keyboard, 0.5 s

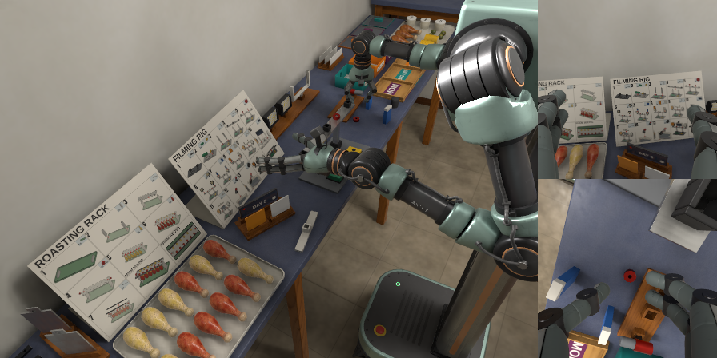R 266 868 1306, -1 100 1, -99 -1 13, 38, tips 0 -28 145, 12 28 146, -12 27 146. L -37 614 731, -81 18 56, 58 11 80, 126, tips 0 75 145, 12 -74 147, -12 -74 147. Base. Camera 1000, -8 69 72, 99 11 0

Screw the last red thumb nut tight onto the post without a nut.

R> a2 f1 w1 L> a3 f1 w2 B 25 1 0.0
